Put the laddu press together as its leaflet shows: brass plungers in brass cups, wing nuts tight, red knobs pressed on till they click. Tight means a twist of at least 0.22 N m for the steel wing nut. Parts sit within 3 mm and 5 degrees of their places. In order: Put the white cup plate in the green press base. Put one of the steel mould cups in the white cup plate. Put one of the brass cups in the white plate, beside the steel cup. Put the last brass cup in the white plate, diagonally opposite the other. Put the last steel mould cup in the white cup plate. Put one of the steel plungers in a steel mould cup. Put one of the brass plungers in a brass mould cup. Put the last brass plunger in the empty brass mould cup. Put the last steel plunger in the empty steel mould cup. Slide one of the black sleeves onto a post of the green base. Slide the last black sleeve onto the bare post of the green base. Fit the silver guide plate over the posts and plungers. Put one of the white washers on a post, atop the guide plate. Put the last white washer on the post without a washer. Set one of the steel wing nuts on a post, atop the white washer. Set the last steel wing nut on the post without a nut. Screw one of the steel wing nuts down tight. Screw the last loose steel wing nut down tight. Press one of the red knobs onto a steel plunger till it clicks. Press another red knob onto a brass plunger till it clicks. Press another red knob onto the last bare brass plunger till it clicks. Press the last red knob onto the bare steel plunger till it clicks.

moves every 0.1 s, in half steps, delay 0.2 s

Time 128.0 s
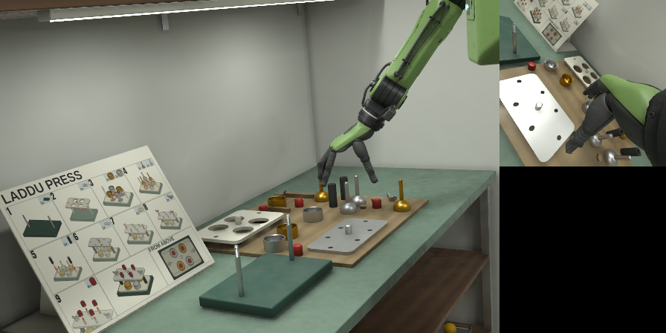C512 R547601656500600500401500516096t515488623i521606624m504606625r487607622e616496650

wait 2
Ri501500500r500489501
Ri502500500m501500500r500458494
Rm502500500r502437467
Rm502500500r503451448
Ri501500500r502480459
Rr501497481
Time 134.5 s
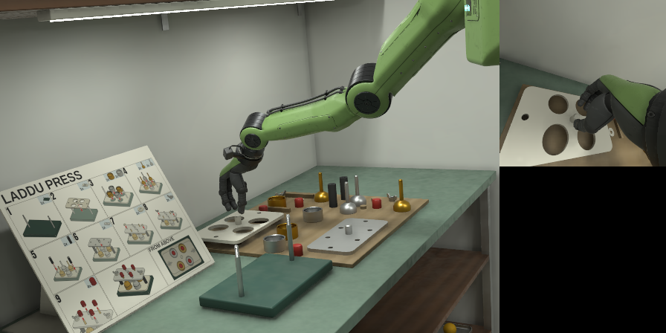C512 R479615664500600502445499583027t515526624i524569625m506568625r490541566e556545611

R500516500498498501500
R502508499
hold
hold
hold
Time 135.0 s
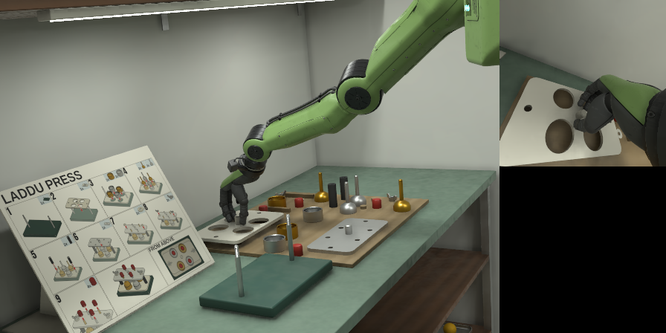C512 R479621664500600502441499581027t515526624i524569625m506568625r490541566e551542609

R500500500t500505500i500495500m500495500
hold
Rt500505500i500495500m500495500
Rt500504500i500495500m500495500
Rt500504500i500495500m500495500
Rt500505500i500495500m500495500
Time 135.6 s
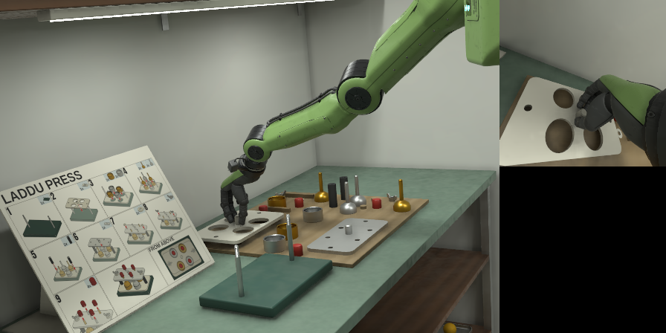C512 R479621664500600502441499581017t515531624i524563625m506562625r490541566e551542609

Rt499500500i500495500m500495500
Rt500499500i500495500m500499500
Ri500494500m500500499
Rt500504499i500499500m500497499
Rt500510497i499498498m500495498r500500499
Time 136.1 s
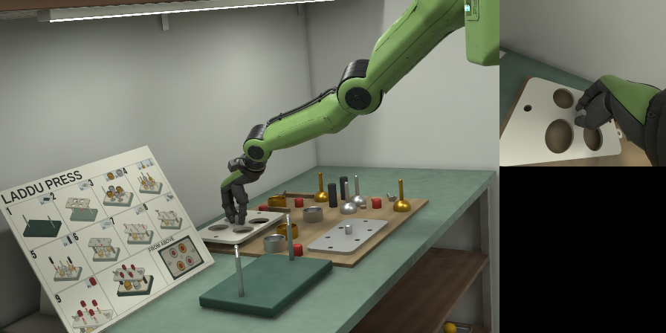C512 R479621664500600502441499581010t515531625i524556626m506558626r490541566e551542609

Rt501514496i498496497m500493497r500500497
R500498500
R498496501500502500500t501511497r500500497
R498490501r500500497
R497480500500504500500
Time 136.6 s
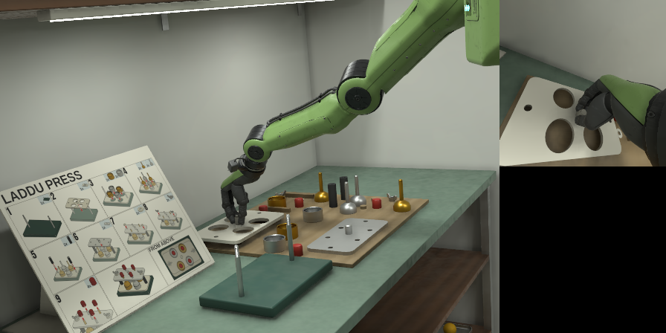C512 R479621664500600502441499581008t515533624i524556625m507557626r490541563e551542609

R499468498500506500500r500500497
R500454500500510500500
R500442500500512500500t500513496i499494498m499493497r500501497
R500430500500514500500t501515496r500501497
R500420497500514500500t501515495i499493498m499492497
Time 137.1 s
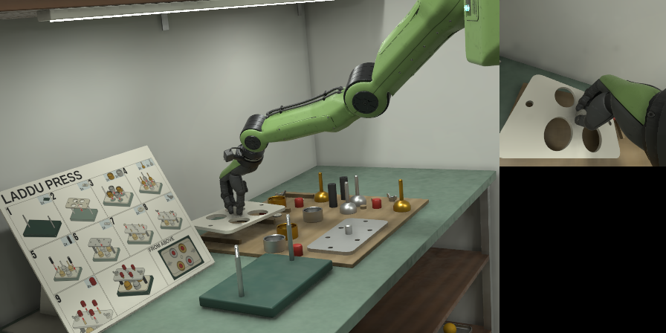C512 R479613665500600501446499584008t515533624i524556625m507557625r490541559e555544610

R500410494500516500500r500501498
R502406490499516498500t500514495m500491496
R504404486499514498500r500501499
R504404480500512500500
R508406472500510500500
